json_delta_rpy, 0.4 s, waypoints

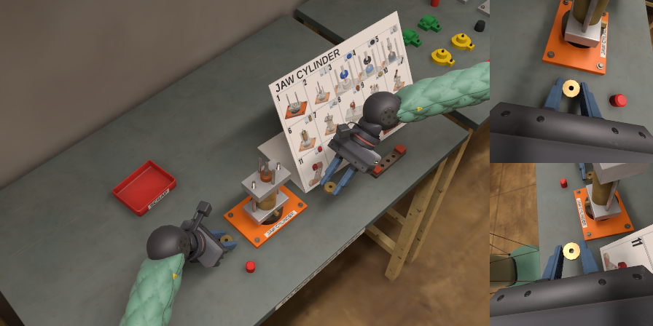R 599 -231 947, 12 70 -70, 99 -17 0, 28. L 730 4 878, -11 -70 -71, -99 17 0, 28. Base. Camera 257 503 2060, 39 -47 -79, -79 -61 -2

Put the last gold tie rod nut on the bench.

{"right": {"position": {"x": -1.0, "y": -0.2, "z": -66.6}, "rotation": {"roll": -0.1, "pitch": -0.1, "yaw": -0.1}, "grip": 0.00}, "left": {"position": {"x": -0.5, "y": -0.3, "z": 0.9}, "rotation": {"roll": 0.1, "pitch": 0.0, "yaw": 0.0}, "grip": 0.00}}
